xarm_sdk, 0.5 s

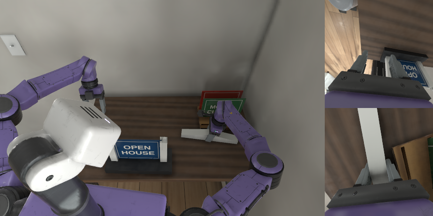R 587 -325 20, 0 19 -98, 100 -1 -1, 40. L 543 212 181, -33 -8 -94, 15 -99 4, 60. Base. Camera -64 -187 939, 66 10 -75, 14 -99 -1
right.set_servo_cartesian([587.3, -325.0, 19.6, -179.7, -11.1, 89.2])
right.set_gripper_position(362)
left.set_servo_cartesian([542.9, 212.0, 180.8, 177.7, 19.7, 7.7])
left.set_gripper_position(545)
base.move(0.0, 0.0, 0.0)

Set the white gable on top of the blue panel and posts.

right.set_servo_cartesian([583.2, -317.5, 57.0, -179.7, -11.0, 89.2])
right.set_gripper_position(0)
